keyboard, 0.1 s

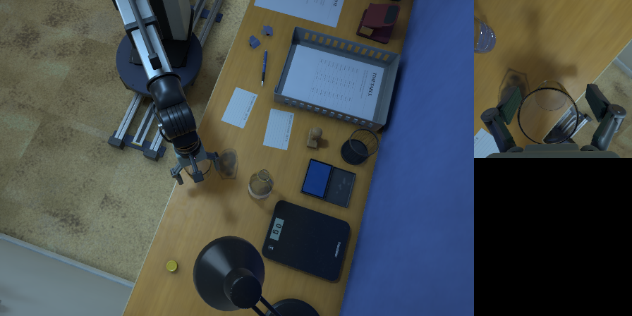R -107 964 252, 13 94 -32, -93 0 -37, 96. Base. Camera 1783, 0 95 30, 100 0 0

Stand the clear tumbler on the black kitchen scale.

> d1 f3 s1
